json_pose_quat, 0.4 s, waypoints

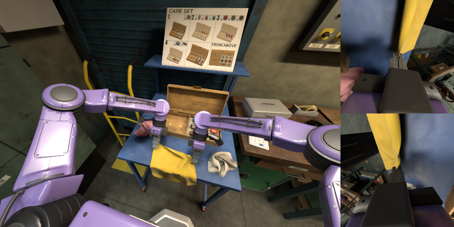R 401 -26 858, -43 -1 -90, 90 2 -43, 2. L 419 185 868, -44 5 -90, -90 -1 44, 6. Base. Camera 130 22 1412, 69 20 -69, 27 -96 0
{"right": {"position": [0.401, -0.026, 0.858], "rotation": [0.156, -0.683, -0.696, 0.158], "gripper": 0.002}, "left": {"position": [0.419, 0.185, 0.868], "rotation": [0.141, 0.689, -0.689, -0.176], "gripper": 0.006}, "base": [0.000, 0.000, 0.000]}

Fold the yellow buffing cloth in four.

{"right": {"position": [0.440, -0.025, 0.861], "gripper": 0.000}, "left": {"position": [0.459, 0.186, 0.870], "gripper": 0.000}}
